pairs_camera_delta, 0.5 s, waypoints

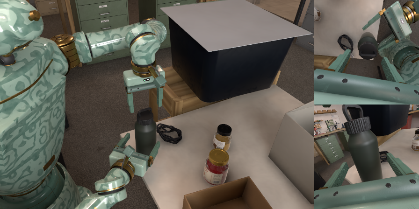R -49 122 874, 36 -51 78, 93 22 -28, 97. L -36 1 820, 1 79 62, -95 20 -25, 78. Camera 723, 0 -79 -62

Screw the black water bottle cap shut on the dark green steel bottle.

R: position x=-28 y=+36 z=-62 rotation rx=+0.2 ry=+0.2 rz=+0.3 | L: position x=-1 y=-56 z=-43 rotation rx=-0.1 ry=-0.1 rz=+0.3
